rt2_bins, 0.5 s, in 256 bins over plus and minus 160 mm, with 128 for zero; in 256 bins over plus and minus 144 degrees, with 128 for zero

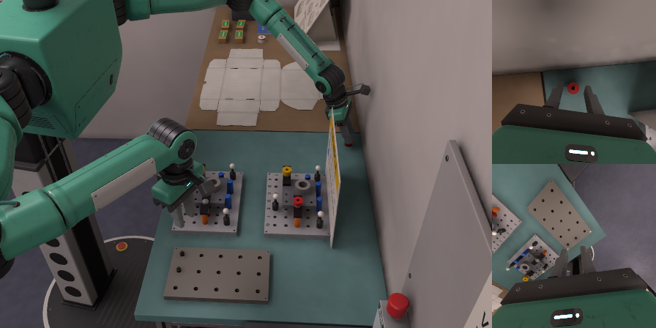R 463 -278 1105, 0 0 -100, -34 -94 0, 26. L 779 344 902, 38 -3 -92, -9 -100 0, 42. Camera 790 -939 1886, -20 72 -66, 97 24 -3

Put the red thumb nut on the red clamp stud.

0 128 128 128 128 128 128 195 128 128 111 128 128 128 158
